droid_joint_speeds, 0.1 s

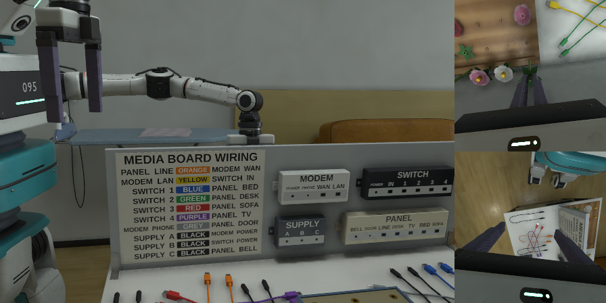R joints 141 38 -104 108 -47 97 -113, 342 -150 452, 0 0 -100, 0 100 0, 128. L joints 93 24 -104 46 108 -77 -53, 637 227 182, 4 -14 -99, 95 30 0, 13. Torso joints 400. Base. Camera 692 -777 538, -12 97 -23, 99 13 2

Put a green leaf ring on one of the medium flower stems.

[0.00, 0.00, 0.00, 0.00, 0.00, 0.00, 0.00, 0.00, 0.00, 0.00, 0.00, 0.00, 0.00, 0.00, 0.00, 0.81, 0.000, 0.000, 0.000, 0.00]
